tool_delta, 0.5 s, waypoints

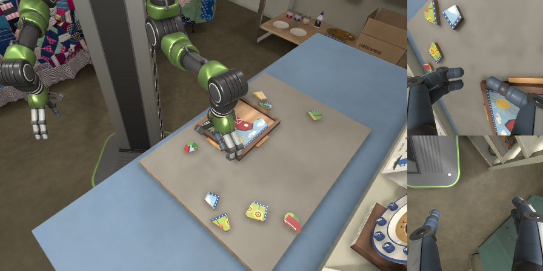R -522 702 632, 3 97 -24, 8 -24 -97, 126, tips 0 -75 146, 12 74 147, -12 74 147. L 102 617 459, 24 89 -38, -38 45 81, 36, tips 0 27 129, 12 -26 131, -12 -26 131. Base. Camera 1496, 4 76 65, 100 -5 0

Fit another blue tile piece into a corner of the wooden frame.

R501500500500500500500i500500500m500500500 L573435539478522614501t500500500i500499500m500499500 B500500500
